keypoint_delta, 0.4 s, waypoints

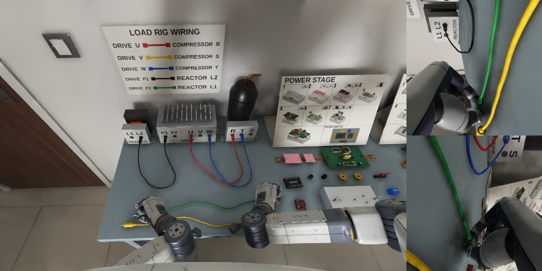R 267 696 255, 75 64 16, -13 -9 99, 0, tips 13 35 124, 16 58 126, 6 43 72, -10 41 63, -21 40 58. L -213 695 195, -77 64 -3, 12 9 -99, 1, tips 13 -35 124, 16 -58 126, 6 -44 72, -10 -40 63, -21 -39 57. Base. Head 0 52. Camera 707, 0 79 62, 100 0 0

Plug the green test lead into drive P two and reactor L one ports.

R489484504501500497499499506t504513496i503484494m500500495r500500496l500500497 L498485504499499508501500500t503488497i502513496m500500495r500499495l500499496 B500500500 E500500
